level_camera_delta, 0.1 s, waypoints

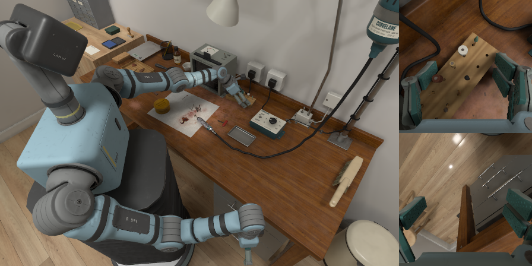R 108 832 201, 0 100 0, -6 0 100, 120. L 203 822 917, 61 79 5, 9 0 -100, 92. Camera 846, -4 77 64, 100 5 0

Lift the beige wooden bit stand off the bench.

R500500500 L500499500501501499491
